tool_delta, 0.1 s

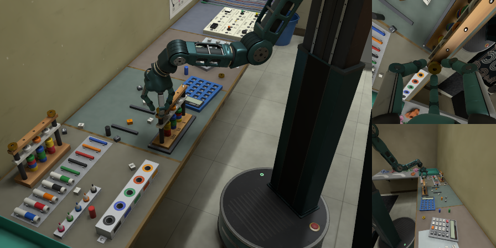R -90 827 1093, 0 100 -2, 95 -1 -31, 37, tips 0 -26 152, 23 13 153, -23 14 153. Base. Camera 1008, 0 63 77, 100 0 0

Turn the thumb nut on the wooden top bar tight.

R500499503500500483499t500499501i500500500m500500500 B500500500
